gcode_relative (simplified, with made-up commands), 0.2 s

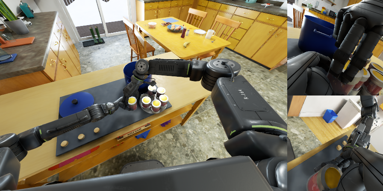R 456 17 128, -1 0 -100, -52 85 1, 49, tips 13 9 104, 20 70 105, 6 71 105, -8 36 47, -18 35 43. L 458 20 83, -13 -88 -45, -99 14 0, 48, tips 13 -7 105, 20 -68 106, 6 -68 106, -8 -34 55, -18 -33 50. Base. Camera 130 -8 584, 61 -8 -79, -12 -99 0

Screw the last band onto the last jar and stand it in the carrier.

T1 G91 G1 X0.6 Y-0.1 Z0.1 A-0.3 B0.0 C-16.5 S33.7
T2 G91 G1 X-1.5 Y-1.1 Z0.1 A0.1 B0.0 C9.3 S31.1
T2 M100 (thumb) 3.8 -33.6 -13.8
T2 M100 (index) -0.9 17.2 -3.8
T2 M100 (middle) -0.9 16.2 -5.6
T2 M100 (ring) 0.0 0.1 -1.4
T2 M100 (little) -0.3 0.1 -1.9
